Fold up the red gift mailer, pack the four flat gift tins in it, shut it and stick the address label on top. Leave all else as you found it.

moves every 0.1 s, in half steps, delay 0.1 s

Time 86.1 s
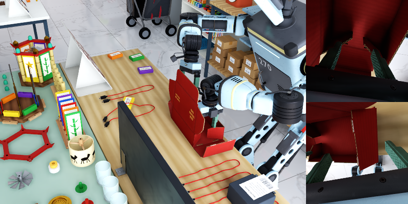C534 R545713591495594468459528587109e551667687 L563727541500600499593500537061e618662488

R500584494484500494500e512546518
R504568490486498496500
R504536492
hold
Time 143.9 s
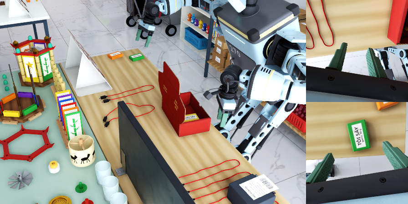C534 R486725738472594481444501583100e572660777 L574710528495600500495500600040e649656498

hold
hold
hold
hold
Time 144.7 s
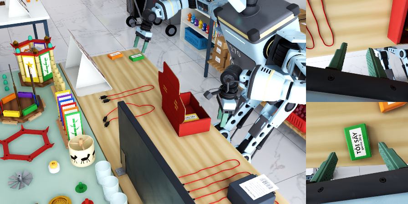C534 R480734735472594481444500583079e565661774 L574710528495600500495500600040e649656498

R482548492
R492542496500500502500
R498526498
hold
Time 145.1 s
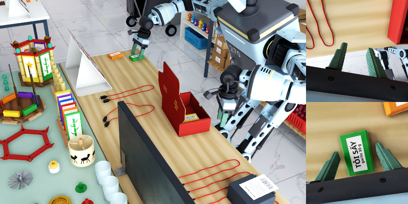C534 R477743734471594481444500583074e560663771 L574710528495600500495500600040e649656498

R500500500
R500500500500500500469
hold
hold
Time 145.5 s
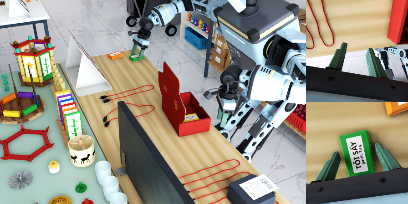C534 R477743734471594481444500583057e560663771 L574710528495600500495500600040e649656498

hold
hold
hold
R500454500
R500410500
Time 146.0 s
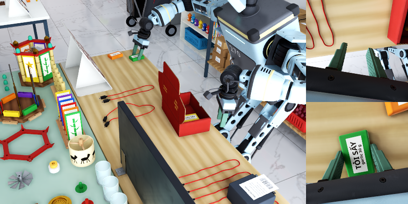C534 R477739734471594481444500583054e561663772 L574710528495600500495500600040e649656498

R504392496
R508400488
R519420464500502500500
R533442441500504500500
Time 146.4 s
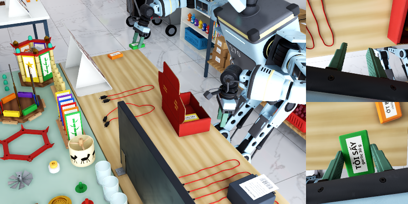C534 R479718730471594481445499583054e565660774 L574710528495600500495500600040e649656498

R545470421500506498500
R549490411500506500500
R551502409500504500500
R551500409498504500500
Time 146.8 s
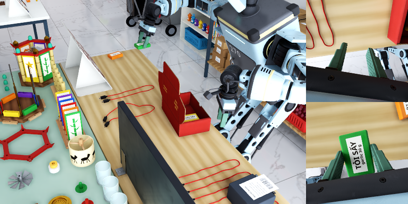C534 R490714712470594483448499586054e564660773 L574710528495600500495500600040e649656498

R551500409498506498500
R551500409500506498500
R551500407500506500500e452500471
R551500409500506500500e449498465
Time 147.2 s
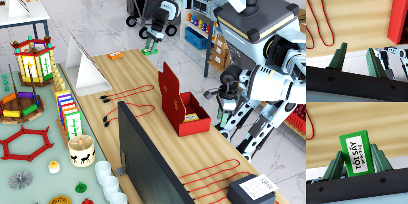C534 R501714692470594484452499588054e556660768 L574710528495600500495500600040e649656498

R551500409500506500500e441500455
R553502409e437502447
R551500409498504500500e435504437
R551498409498506500500e431504423
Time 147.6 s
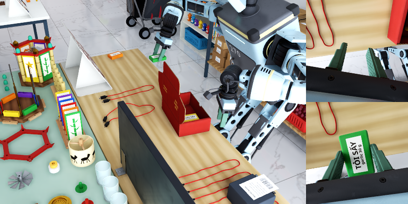C534 R513714672469594485455499590054e542661757 L574710528495600500495500600040e649655498

R551500409500506500500e429504411
R551500407500506500500e432504401
R551500407498506500500e440502393
R549502409
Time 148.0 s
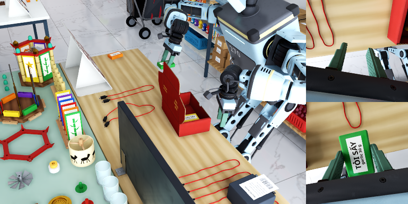C534 R524714652468594486460500592054e527661736 L574710528495600500495500600040e649656498

R545500407500504498500
R542498403500506498500
R536498401500506500500e476500376
R532500400e488498380
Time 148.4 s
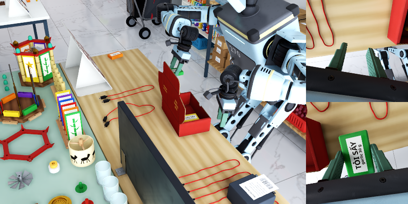C534 R533714631468594488463500593054e519663709 L574710528495600500495500600040e649656498

R528500398498504500500e498500384
R528500398498504500500e506502388
R528500398500504500500e514502388
R528498400500504500500e522502394
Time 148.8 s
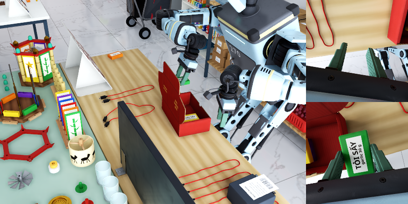C534 R539714609468594489466499594054e520663683 L574710528495600500495500600040e649656498

R528500398498504500500e530502396
R524506402498504500500e533502407
R505534424
R485558448
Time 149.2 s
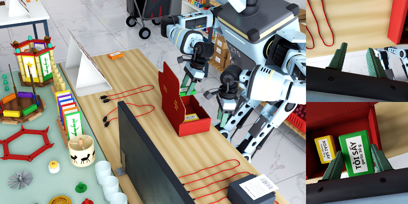C534 R543717589468594490469499595054e527664664 L574710528495600500495500600040e649655498

R482546476498500502500
hold
hold
hold
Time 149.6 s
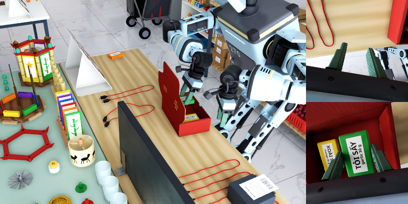C534 R541723586467594489469500595054e528667662 L574710528495600500495500600040e649656498

R500532500
R498564500
R500576500e506536498
R500564500
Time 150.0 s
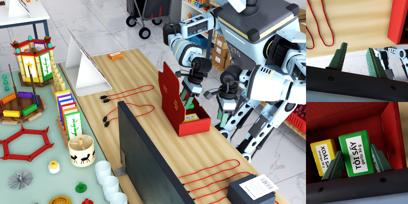C534 R541734586467594489469500595054e529673662 L574710528495600500495500600040e649656498

R500550502
R500538502500500500512
R498520500
R500508500
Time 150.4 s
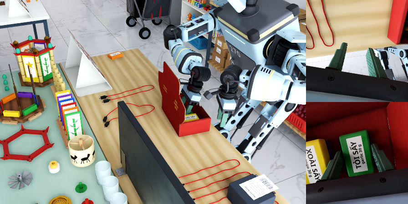C534 R541742586467594489469500595066e530678662 L574710528495600500495500600040e649656498

hold
hold
hold
R504466502
R510432502
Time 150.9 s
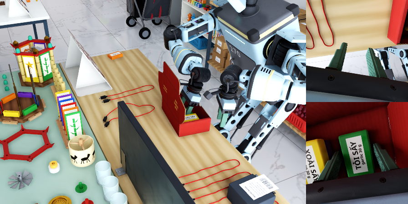C534 R541742586467594489469500595066e529677662 L574710528495600500495500600040e649656498

R514420504e492454498
R514422504e494454496
R512422502e496458496
R508426510e494462504
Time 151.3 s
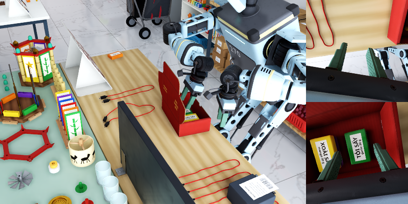C534 R544725587467594489469500595066e528667662 L574710528495600500495500600040e649656498

R495452546502498498500e481474538
R481478582502496498506e467488577
R470490600500494500500e464494599
R470492604500494500500e470494606
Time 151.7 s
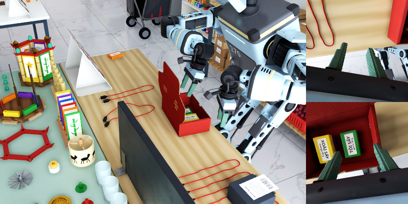C534 R542716599468594489467500594072e522664676 L574710528495600500495499600040e649656498

R472492602500494500500e478492608
R472492602500494500505
R470492602502494500500
R468492600502494500500
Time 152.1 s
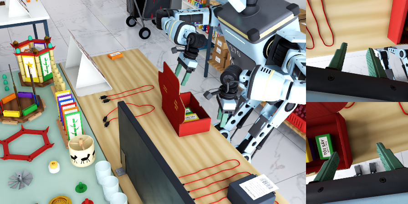C534 R536714621468594487463500593077e519662701 L574710528495600500495499600040e649655498

R466494597500494500500e514492618
R460494597500496500505e524490622
R452496595502494500500e534492621
R447498591502494500500e542496617
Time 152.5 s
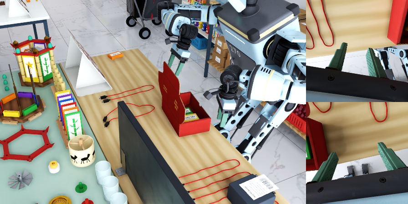C534 R528712642468594486459500591082e524661728 L574710528494600500495499600040e649655498

R443500587500494500500e550498607
R439500585500494500503e556498601
R435500585500494500500
R435502585502494500500
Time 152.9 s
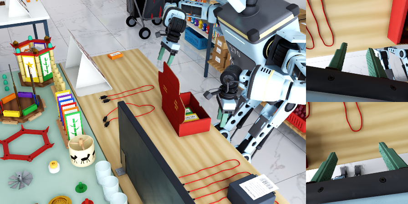C534 R515712661469594484454500589085e536660750 L574709528494600500495499600040e649655498

R437502585502494500500
R437500583500494500504
R437500583500494500500
R437502583500494500500
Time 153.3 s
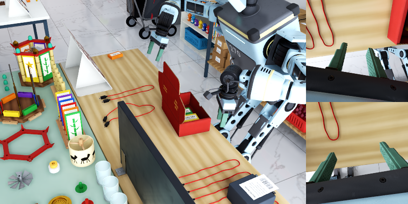C534 R501712680470594483450500587089e547660762 L574710528495600500495499600040e649655498

R435502583500494500500
R435500585500494500504
R437500583500494500500
R437500583500494500500
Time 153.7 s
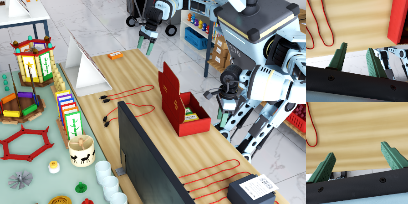C534 R487712698471594481446501584093e554660767 L574710528495600500495499600040e649655498

R437500583502494502500
R437502583502494502503
R435502583500494500500
R437500581500494500504e482492490
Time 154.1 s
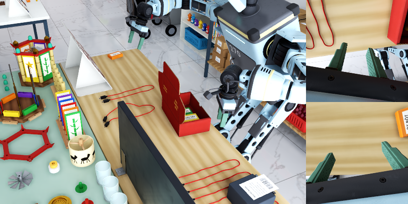C534 R473713717472594480442500582096e554661767 L574710528495600500495500600040e649655498

R437500581500494500500e478494484
R435498585500494502500
R439508583502494500500
R441520575502494500500
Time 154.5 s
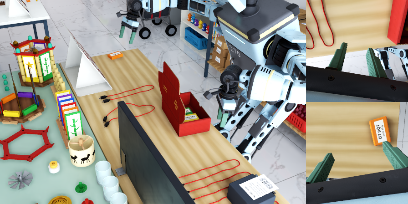C534 R459713735473594478439501579100e548661762 L574710528494600500495500600040e649655498

R459552551
R480578524
R494558510
R500522502
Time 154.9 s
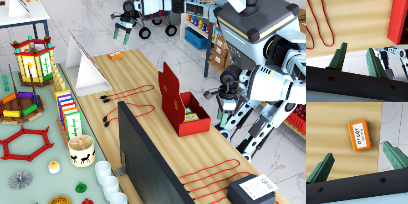C534 R451725744474594478437501577100e542665757 L574710528495600500495500600040e649656498

R500502500
hold
hold
R482524488500500500488
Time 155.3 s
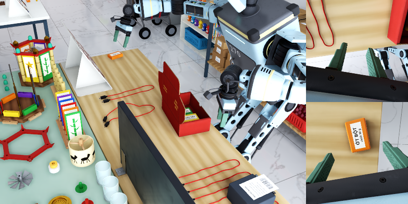C534 R451726744474594478437500578100e542665757 L574710528495600500495500600040e649656498

R466548479500500502479
R464560477
R472556484500500500491
R482550490
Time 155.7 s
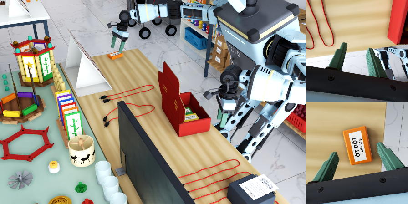C534 R444737740473594478437500577074e535671747 L574710528495600500495500600040e649656498

R492542496
R496524498
hold
hold
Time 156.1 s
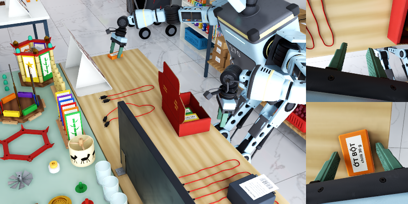C534 R443743739473594478437500577074e533674743 L574710528495600500495500600040e649656498

R500500500500500500469
hold
hold
hold
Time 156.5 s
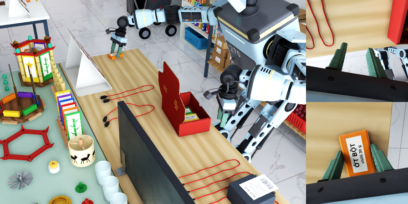C534 R443743739473594478437500577054e533674743 L574710528495600500495500600040e649656498

hold
hold
R500462500e504474514
R500426500e508456524
R502412502
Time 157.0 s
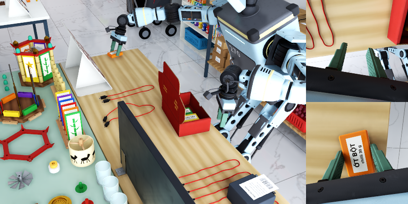C534 R443735739473594478437500577054e534669746 L574710528495600500495500600040e649656498

R502412500
R502412500
R500418498
R500450500
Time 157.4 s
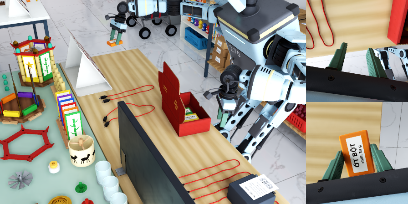C534 R443716740473594478437500577054e535662749 L574710528495600500495500600040e649656498

hold
hold
hold
hold
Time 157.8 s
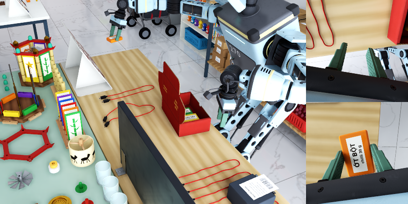C534 R443714739473594478437500577054e535661749 L574710528495600500495500600040e649656498

hold
B499501500
B497505500
B493512500
B490520500
B487526500
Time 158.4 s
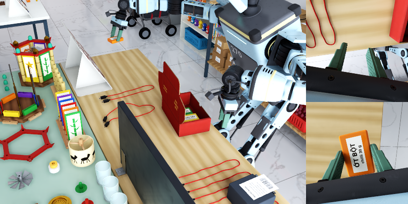C534 R447715736474594478437500577054e539661745 L578709525495600500495500600040e653656495

B484529500
B482532501
B481534501
B481535500
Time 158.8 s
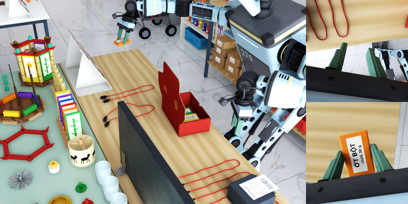C534 R459715726474594478437500577054e551661735 L590709515495600500495500600040e665656484

B482533500
B484530500
B486526500
B488521500
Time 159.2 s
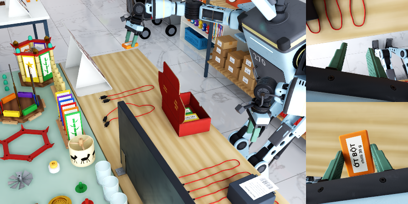C534 R471714715473594478437500577054e563661725 L602710504494600500495499600040e677656475

B491516501
B495510501
hold
hold
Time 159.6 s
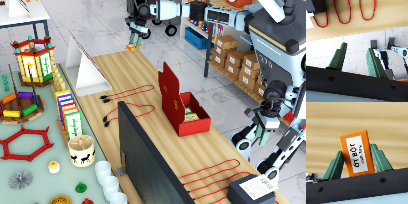C534 R475714711473594478436500577054e567661721 L607710500494600500495499600040e681656471

hold
hold
hold
hold
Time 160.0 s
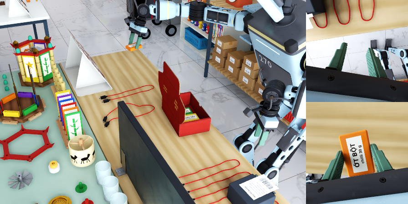C534 R475714712473594478436500577054e566661721 L606710501495600500495500600040e681656471

R500500500
hold
hold
hold
R520500474500502500500 L478494512504506508500
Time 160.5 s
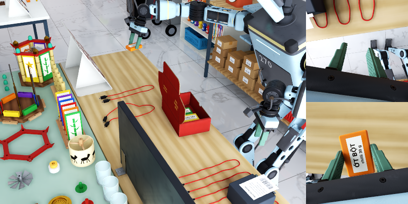C534 R475714712473594478436500577054e567661721 L606710501495600500495500600040e681656471

R541500447500506500500 L456486525506514514500
R553500435500508500500 L443482533508518518495
R561500425500508500500 L437480537508520522500
R565500417500508498500 L431480539510520524500
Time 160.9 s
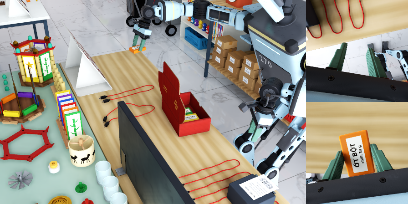C534 R484714701472594480440499580054e575661731 L597707506484599506505495600035e675655471

R567500415498508498500 L429478539510520524500
R567500415498510500500 L431478541510522524495
R567500413500510500500e510492508 L429476541510522526500e466496503
R567500415500508498500 L431476541510522526500e466496505
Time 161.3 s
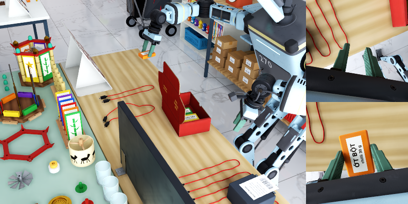C534 R498714682470594482446499584054e579661735 L582702515469594517523490597030e667655472

R567500415500508498500 L431476539510520526500e468498505
R567502415500510500500 L433478541510520524495
R565500415500510500500 L431476541510522524500
R565502415498508498500 L431476541510522524495
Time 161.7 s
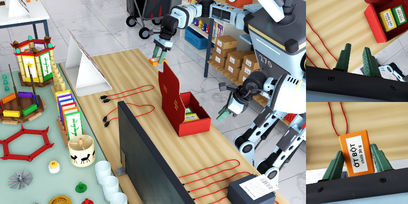C534 R513714663469594484452499588054e577660733 L567697525456585530540489591025e659655474

R565500415498508498500 L433476541510520524500
R563500411500510500500 L433474541510520524500
R555500409500510500500e453496445 L433476539510522524500
R548500405500508500500 L443480533510518522500
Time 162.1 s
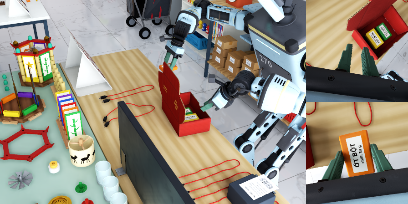C534 R527714644469594486458500591054e568661724 L552691534448574543556491582020e649658477

R540500399500506500500 L470488520
R534500397500506500500 L494496504502502504500
R532498396500506500500e452498401
R530498396498506500500e460496397
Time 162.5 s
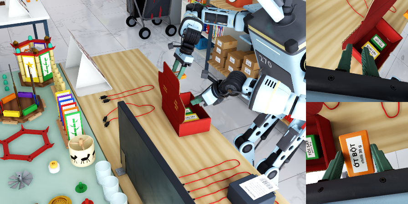C534 R535715623468594488463500593054e557661704 L547689537445568549562493578020e647660478

R528500396498506500500e468498393 L500500500
R528500394500506500500
R528500394500506500500
R520512404
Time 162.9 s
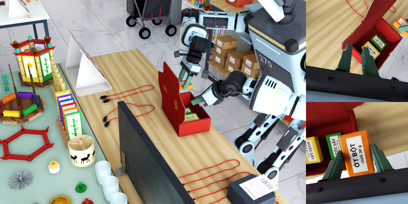C534 R542714600468594489467500594054e551661679 L546689537445568549562493578020e647660478

R499544430500504500500
R485558456e501526454
R486536482
hold
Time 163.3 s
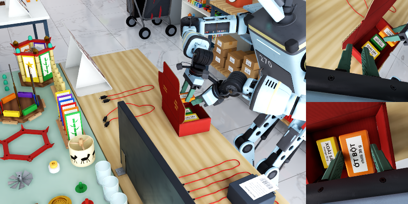C534 R541723586468594490470499595054e551666668 L546689537445568549562493578020e647660478

R500498500
hold
hold
hold
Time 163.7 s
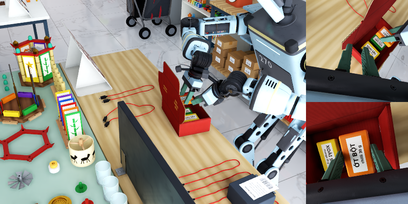C534 R541723586468594490469500595054e551666668 L547689537445568549562493578020e647660478

hold
hold
R500522500 L466502487e474496512
R500544500 L432502477e452498523
R498552500 L418502475e440504531
